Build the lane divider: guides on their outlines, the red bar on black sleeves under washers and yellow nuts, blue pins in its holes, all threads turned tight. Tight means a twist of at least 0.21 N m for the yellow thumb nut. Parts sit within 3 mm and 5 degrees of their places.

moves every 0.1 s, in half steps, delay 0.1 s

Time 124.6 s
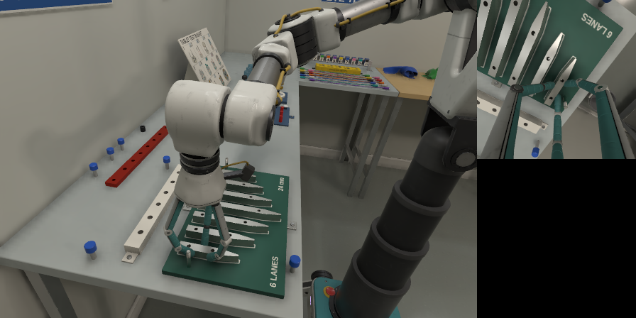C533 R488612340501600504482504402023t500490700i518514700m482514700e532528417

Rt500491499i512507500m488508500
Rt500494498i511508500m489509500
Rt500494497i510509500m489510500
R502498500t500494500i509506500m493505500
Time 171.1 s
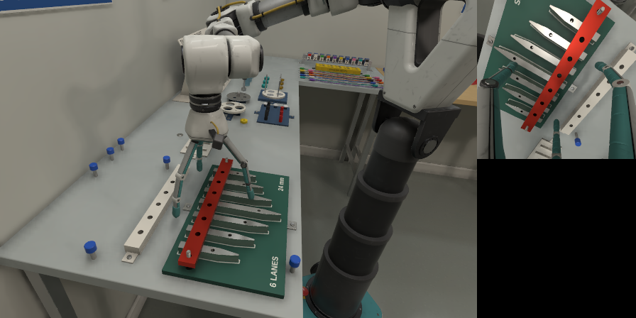C533 R489603374504600500402504517175t500404699i583548699m417548699e494529465

R487464542499490502500t500512500i489494500m510494500
R474464580499480502500t500512500i490494500m510494500e519458580
R463474615498472500500t500512500i490494500m510494500e533448607
R455484634500466500500t500512500i490494500m510494500
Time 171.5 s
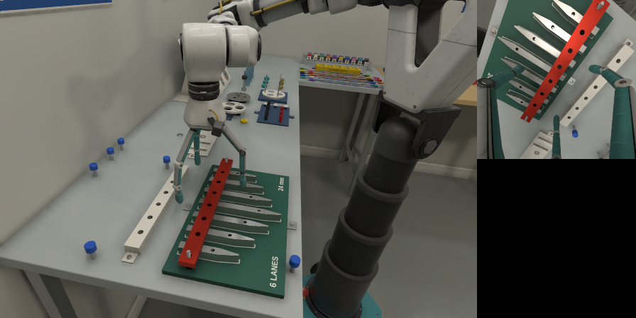C533 R486598380503600500401503512150t500419699i571541700m429541700e495525471

R453492640500464500500t500512500i490494500m510494500
R453496642500462502500t500512500i490494500m510494500
R453498642500462502500t500512500i490494500m510494500
R453498642500462502500t500512500i490494500m510494500
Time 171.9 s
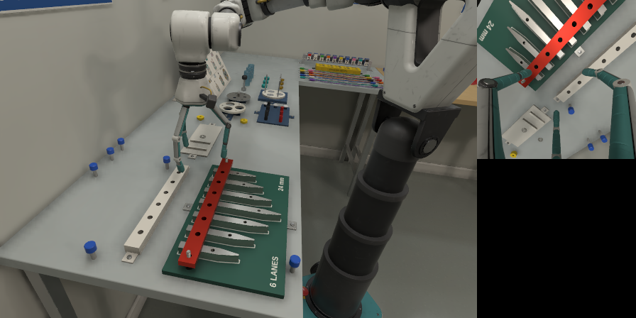C533 R477597405503600499401503490118t500436699i558533699m442533700e504516492

R453498642500464502500t500512500i489494500m510494500
R451496643500464502500t500512500i489494500m510494500
R451496643501462504500t500512493i489494500m511494500
R451496641501462504500t500512483i490494490m511494492
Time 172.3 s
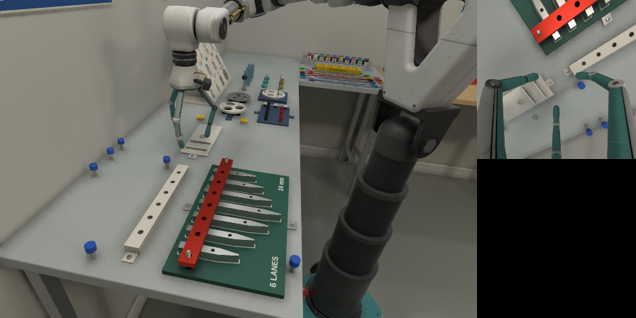C533 R468597430502600500405502468087t500452699i544525699m455525700e516509507

R453500640500462502500t500512473i490494480m511494482
R453506640500462502500t500512476i490494470m510494471
R459524625500466502500t500511487i491495479m509495477
R469548598500472502500t500509496i491495489m508495487e517492512
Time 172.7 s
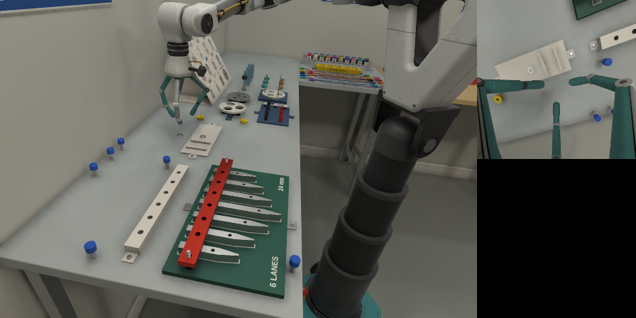C533 R459597455501600500415501447051t500470672i528516678m472516680e525503515

R480560562500482502500t500502499i498499499m502499499
R489554533500490502500t500507497i494497497m505497497
R497538513t500502500i498499500m502499500
R502518501502498501500t500503499i495497498m505497497
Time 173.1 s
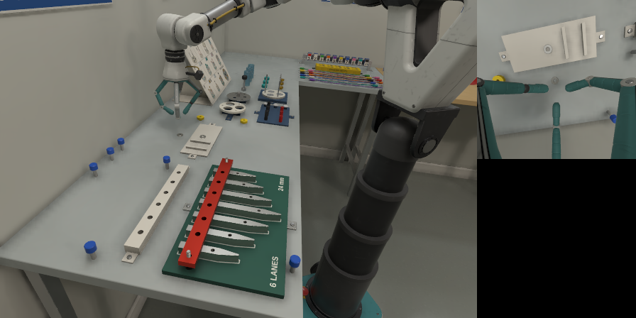C533 R454606469501600499422500437035t500478667i521512668m478512668e527503516

Rt500507496i489494495m511494495
R503498497t500499501i500500501m501500501
R503498497
Rm495503503
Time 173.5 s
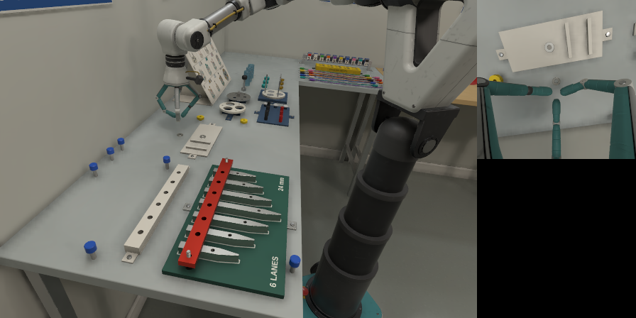C533 R454609470500600500423500436017t500484664i512507664m487507664e527504516

hold
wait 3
R502498500
R502504500
R504508499
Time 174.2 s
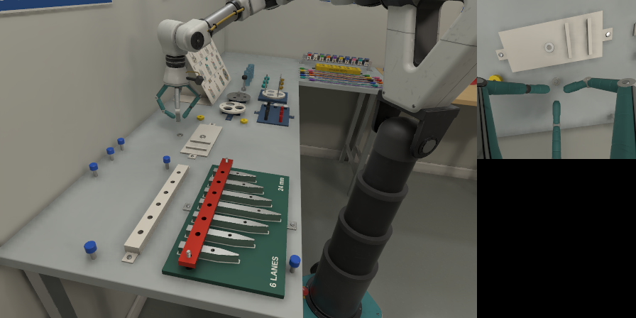C533 R454609470500600500423500436029t500479668i518511668m482510667e527504516

R503510497
R503510497
R504512499
R504512499
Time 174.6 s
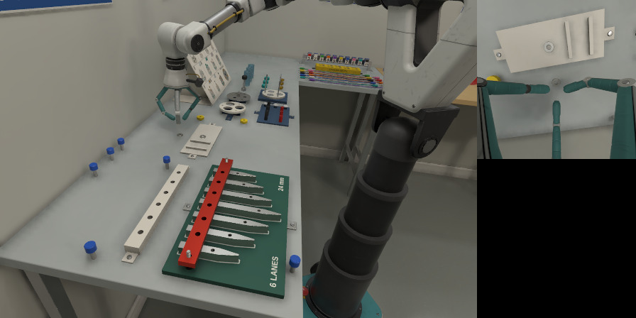C533 R454611469500600500423500436029t500479668i518511668m482510667e526505516

R504512499
R503510497
R504510499
R502510500
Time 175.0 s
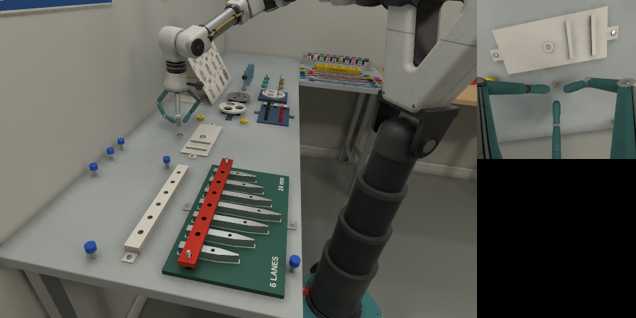C533 R454614470500600500423500436029t500479668i518511668m482510667e526505515

R502512500
R502512500
R503512497
R503510497
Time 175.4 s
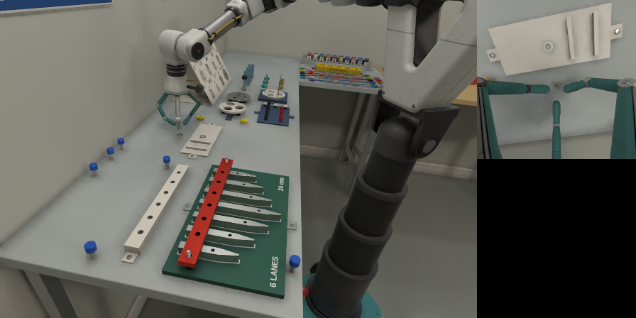C533 R454616470500600500423500436029t500479668i518511668m482510667e526506515

R503510497
R504510499
R504512499
R504510499
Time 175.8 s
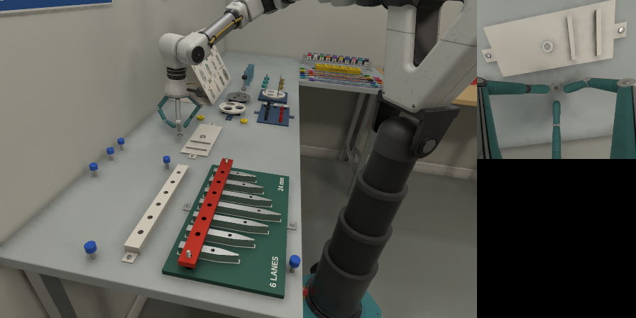C533 R454619470500600500423500436029t500479668i518511668m482510667e525507514

R501510498
R501510498
R502510500
R502510500
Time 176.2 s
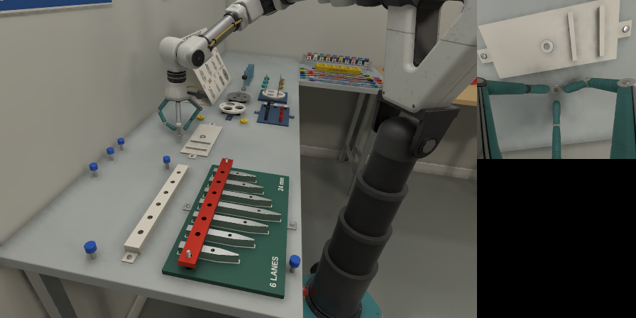C533 R454621469500600500423500436029t500479668i518511668m482510667e525508514

R502510500
R503512497
R503512497
R503508497
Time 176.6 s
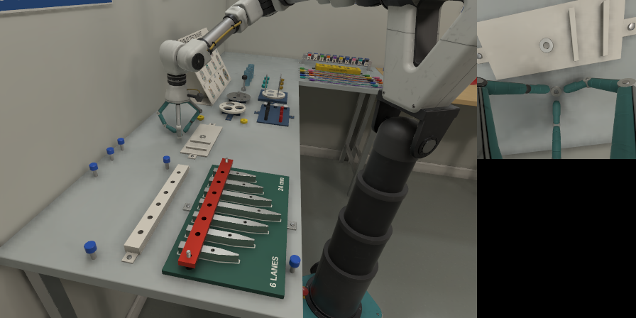C533 R454624470500600500423500436029t500479668i518511668m482510667e524509513

R502504500
hold
hold
Rt500503500i497498500m502499500
Rt500505500i495497500m504497500
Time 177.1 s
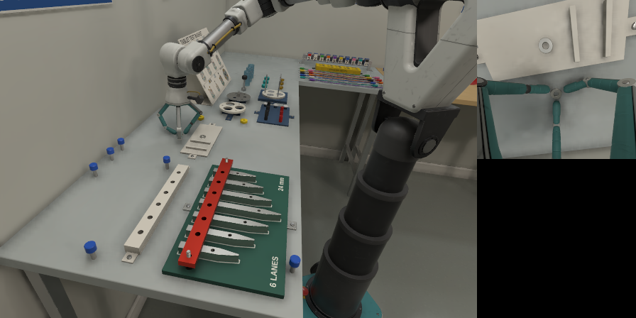C533 R454625470500600500423500436028t500480667i518511668m482510667e524510513

hold
Rt500505500i495497499m504498500
Rt500504500i495497499m504498500
Rt500504501i496497500m504498500
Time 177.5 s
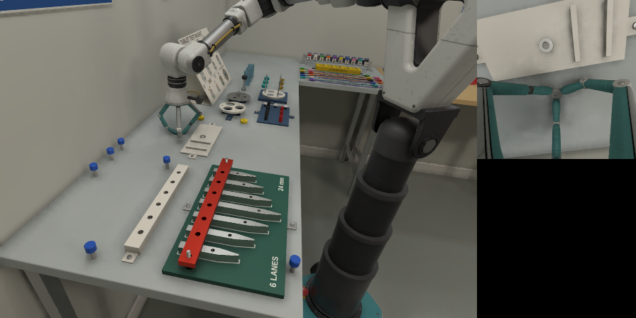C533 R454625470500600500423500436017t500485667i513508668m486508667e524510513

Rt500500499i498499499m502499499
Rt500503498i495498497m505498497
hold
hold
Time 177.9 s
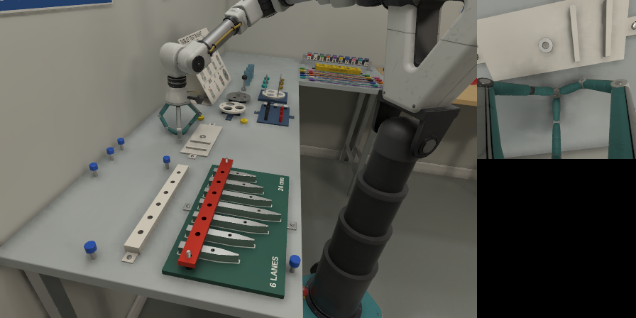C533 R454625470500600500423500436015t500487667i512507668m487507667e524510513

R503488497
R503478497
R503460495i495497497
R504444491
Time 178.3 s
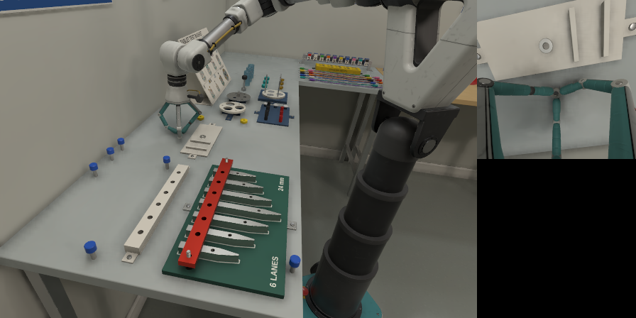C533 R454623469500600500423500436015t500487667i512507668m487507667e524509513

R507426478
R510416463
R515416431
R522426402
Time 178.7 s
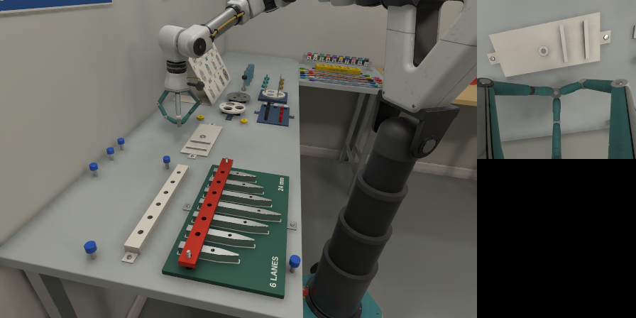C533 R455611465500600500423500436014t500487667i512507667m487508667e526506515

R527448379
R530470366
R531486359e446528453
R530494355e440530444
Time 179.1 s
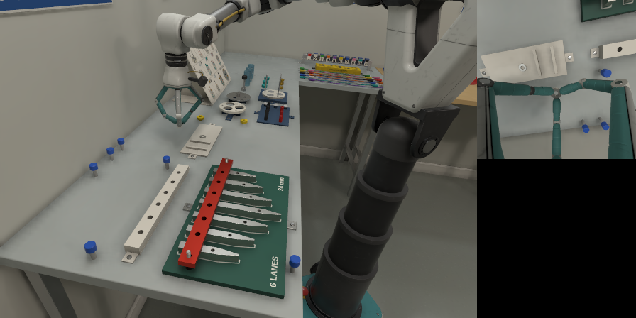C533 R460603444500600500423500436012t500488666i511506667m489507667e521507511

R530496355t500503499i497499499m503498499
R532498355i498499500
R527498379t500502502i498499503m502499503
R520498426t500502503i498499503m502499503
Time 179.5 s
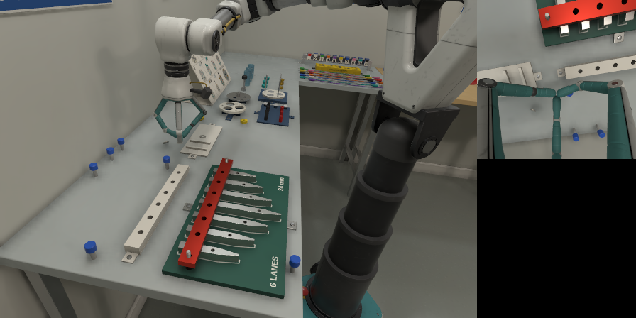C533 R465602419500600501423500436002t500492665i506503665m493504665e510514500

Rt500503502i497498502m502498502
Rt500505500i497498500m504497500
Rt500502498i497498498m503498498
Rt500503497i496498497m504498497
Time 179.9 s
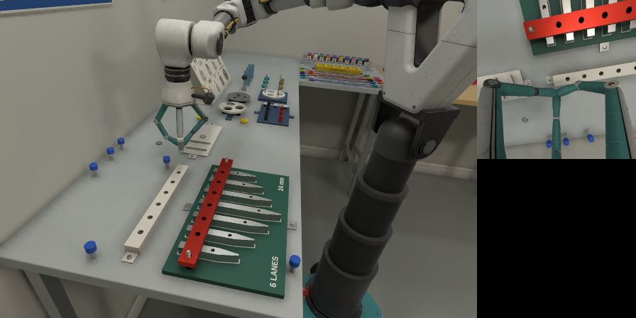C533 R466602413500600500423500436000t500494668i505503669m494503669e506516494

Rt500503498i495497497
R502488500t500500499i498499498m502499498
R504476499t500491500i507504499m494504499
R503458497t500485500i514509500m486508500
